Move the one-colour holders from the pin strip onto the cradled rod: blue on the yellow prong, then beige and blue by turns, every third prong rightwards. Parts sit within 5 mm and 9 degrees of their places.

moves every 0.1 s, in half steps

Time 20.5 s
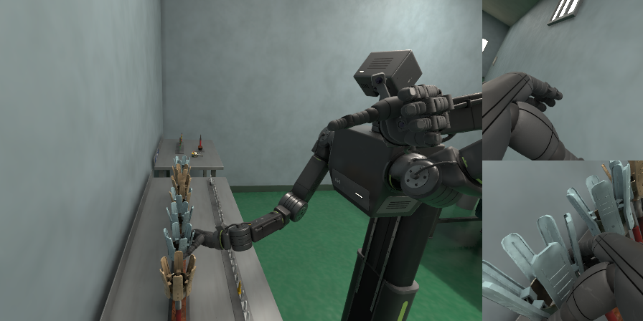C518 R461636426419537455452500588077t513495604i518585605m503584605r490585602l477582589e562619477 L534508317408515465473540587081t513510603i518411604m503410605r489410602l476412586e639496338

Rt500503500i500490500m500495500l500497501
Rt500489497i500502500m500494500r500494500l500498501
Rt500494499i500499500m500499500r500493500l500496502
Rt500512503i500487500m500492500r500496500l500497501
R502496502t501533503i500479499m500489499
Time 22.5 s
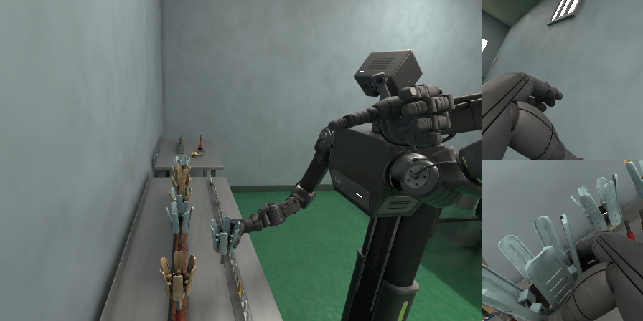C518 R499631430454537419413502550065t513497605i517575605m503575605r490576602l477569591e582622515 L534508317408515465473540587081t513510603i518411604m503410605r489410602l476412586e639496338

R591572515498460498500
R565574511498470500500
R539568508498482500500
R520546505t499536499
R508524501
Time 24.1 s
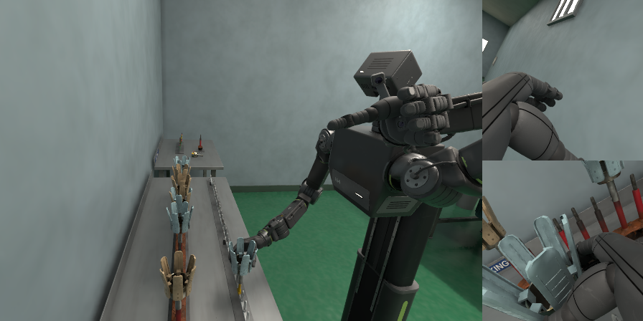C518 R512652432473536411405504530065t513497605i518575605m503575605r490576602l477569591e592621521 L534508317408515465473540587081t513510603i518411604m503410605r489410602l476412586e639496338

R504554501e527514465
R504548501e527514467
R504530503
hold
Rt500536500
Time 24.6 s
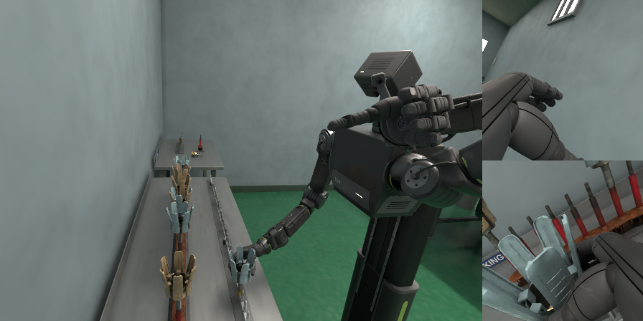C518 R513660432473536411405504530065t513497605i518575605m503575605r490576602l477569591e596624516 L534508317408515465473540587081t513510603i518411604m503410605r489410602l476412586e639496338

hold
hold
hold
R502502500t500525501i500483499m500490499r500496500
R500504502t500507501i500495500m500497500r500499500
R502504502t500499500i500501500m500501500r500501500l500501500
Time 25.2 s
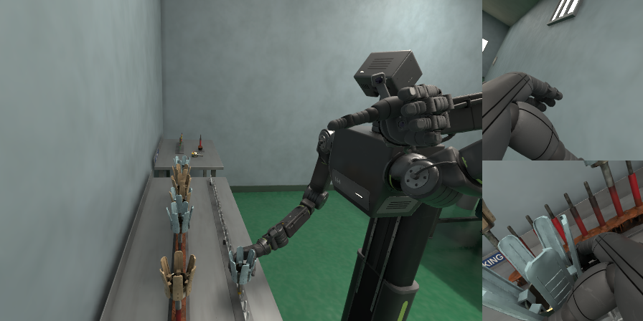C518 R513660432473537411405504530068t512495605i518575605m503576605r490576602l477569591e596624515 L534508317408515465473540587081t513510603i518411604m503410605r489410602l476412586e639496338

Rt500499500i500502500m500501500r500501500l500502500
Rt500499500i500502500m500502500r500502500l500503500
R502498502i500502500m500502500r500503500l500503500
R506490515t500496498i500508500m500508500r500508500l501504500
R511480534t500487494i500515497m500515498r500513498l500514495
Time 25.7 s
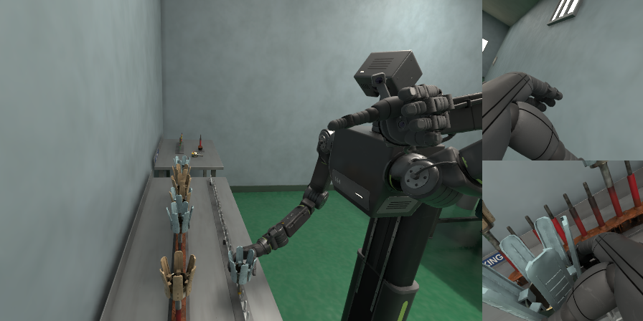C518 R513660433473537411405504530080t513491604i518584605m503583606r489583602l477575591e597624515 L534508317408515465473540587081t513510603i518411604m503410605r489410602l476412586e639496338

R518460559t499487493i500514495m500515496r500514497l500519490
R522438576t500493496m500510497r500510497
R519408565t500500499e486444601
R511386540498500502500t502503502r500502499l500503498e461442591
R488380500t499502502
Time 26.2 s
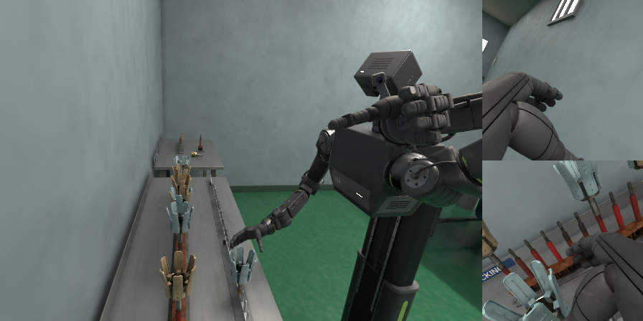C518 R516643445473536411405503531080t513483600i518595601m503596602r489596599l476593581e595615533 L534507317408515465473541587081t513510603i518411604m503410605r489410602l476412586e639496338

R464390471t499501501
R435424443500500502500t501500500
R418456424t501500500
R405482414499500504500e403526416
R402490410
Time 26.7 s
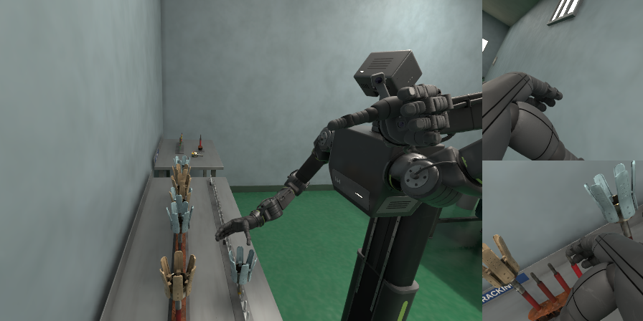C518 R501631431472536411405502531080t513483600i518595601m503596602r489596599l477593581e576615529 L534508317408515465473540587081t513510603i518411604m503410605r489410602l476412586e639496338

R400494409
R400496409502502502500
R400498409502502502500e418500392
R402498408e425492389
R412506405500502502500e435488386
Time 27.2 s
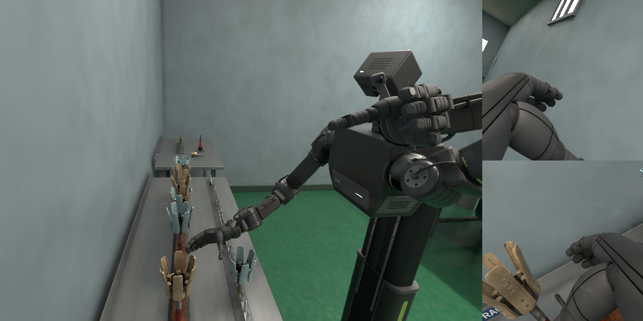C518 R479630411471535411405501531080t513483600i518595601m503596602r489596599l477593581e559616507 L534508317408515465473540587081t513510603i518411604m503410605r489410602l476412586e639496338

R428514405
R448522410
R465526418
R477526434
R487522450
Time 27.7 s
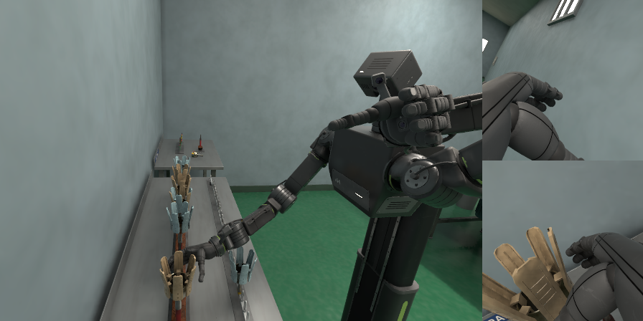C518 R469635394470535411405500532080t513483600i518595601m503596602r489596599l477593581e552614484 L534508317408515465473540587081t513510603i518411604m503410605r489410602l476412586e639496338

R494514471
R498506488
hold
hold
hold
R500498498t500504502i500499501m500496502r500498501l500497502
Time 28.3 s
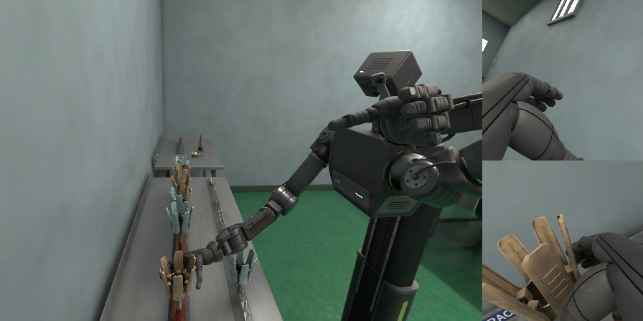C518 R468636391470535411405500532080t513483600i518595601m503596602r489596599l477593581e552614479 L534508317408515465473540587081t513510603i518411604m503410605r489410602l476412586e639496338

R501498494t500510504i500493504m500491503r500492503l500493505
Rt500513504i500489505m500487503r500489503l500490506
R500498498t500512502i500487503m500488501r500490502l500491505
Ri500490501m500489500r500490501l500494503
Rt500502500m500495500r500494500
